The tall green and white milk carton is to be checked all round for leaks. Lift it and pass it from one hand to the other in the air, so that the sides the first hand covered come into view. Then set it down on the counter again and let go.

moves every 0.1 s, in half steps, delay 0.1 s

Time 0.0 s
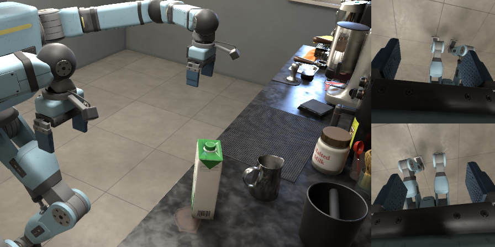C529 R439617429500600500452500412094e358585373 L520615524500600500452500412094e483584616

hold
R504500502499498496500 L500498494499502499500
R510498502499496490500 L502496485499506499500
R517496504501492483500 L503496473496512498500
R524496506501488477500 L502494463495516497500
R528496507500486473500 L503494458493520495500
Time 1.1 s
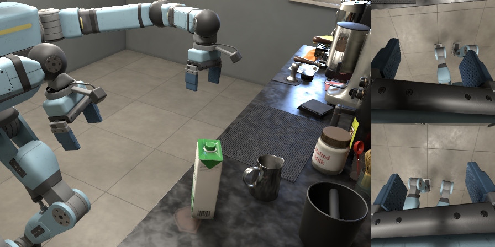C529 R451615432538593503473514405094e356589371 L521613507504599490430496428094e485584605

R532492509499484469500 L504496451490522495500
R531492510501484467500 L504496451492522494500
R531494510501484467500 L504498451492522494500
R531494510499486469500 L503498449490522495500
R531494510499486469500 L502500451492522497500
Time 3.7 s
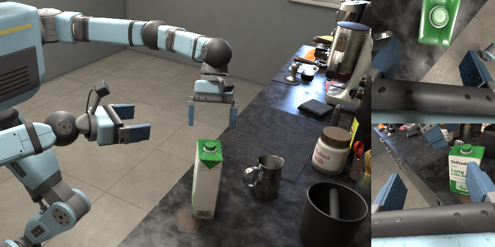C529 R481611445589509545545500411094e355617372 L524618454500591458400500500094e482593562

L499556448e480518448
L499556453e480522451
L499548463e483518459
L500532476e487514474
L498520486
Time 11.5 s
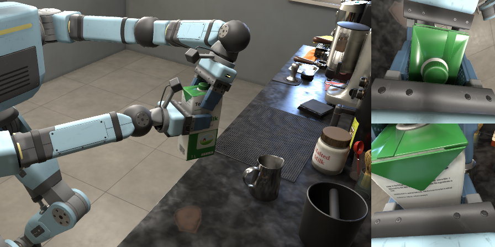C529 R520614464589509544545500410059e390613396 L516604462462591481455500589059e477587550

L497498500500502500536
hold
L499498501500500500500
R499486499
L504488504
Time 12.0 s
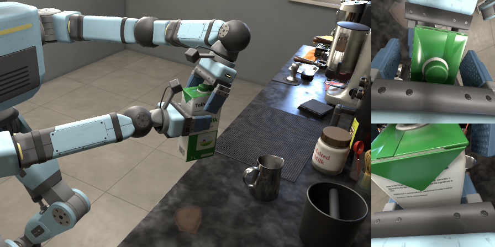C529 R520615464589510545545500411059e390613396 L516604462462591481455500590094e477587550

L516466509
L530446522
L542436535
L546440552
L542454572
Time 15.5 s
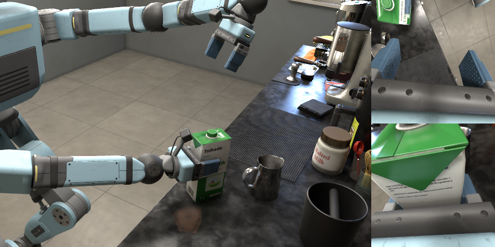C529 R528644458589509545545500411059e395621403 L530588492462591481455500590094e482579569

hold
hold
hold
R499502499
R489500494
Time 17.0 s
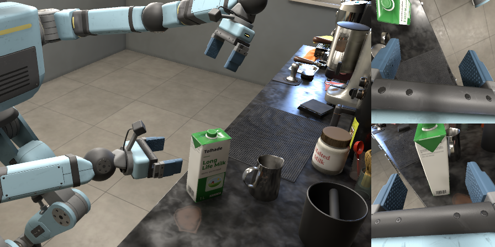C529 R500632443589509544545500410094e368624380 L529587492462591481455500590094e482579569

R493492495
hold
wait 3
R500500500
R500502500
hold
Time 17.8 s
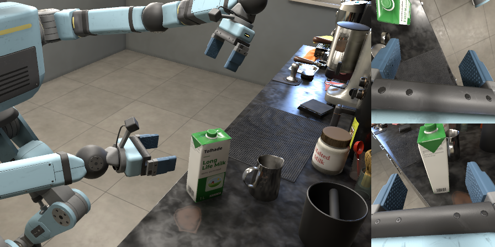C529 R497630442589509545545500411094e366622378 L529587492462591481455500590094e482579569

hold
hold
hold
hold
hold
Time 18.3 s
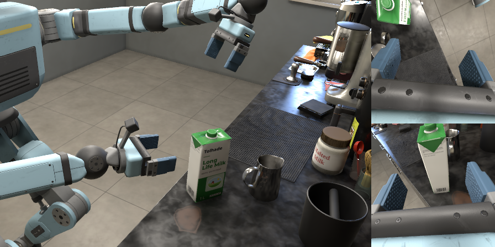C529 R497630442589509545545500411094e366623378 L529587492462591481455500590094e482579569

hold
hold
hold
hold
hold
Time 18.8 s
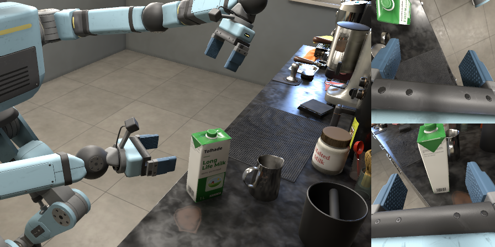C529 R497630442589509545545500411094e366623378 L529587492462591481455500590094e482579569

done
